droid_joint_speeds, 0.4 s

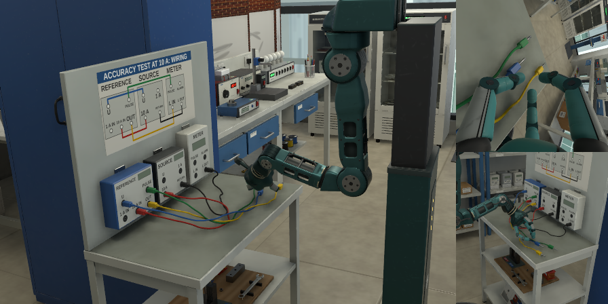R joints 0 -12 118 -25 -67 126, 390 -163 855, 11 -83 -55, -82 -39 42, 29, tips 0 -23 152, 19 11 153, -20 11 152. Torso joints 676. Base. Camera -275 1485 1535, 42 -86 -30, -90 -43 -5

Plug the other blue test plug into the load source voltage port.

[0.04, 0.12, -0.18, 0.01, 0.07, 0.00, 0.81, 0.000, 0.000, 0.000, 0.000, 0.000, 0.000, 0.000, 0.000, 0.000, 0.000, 0.000, 0.000, 0.000]
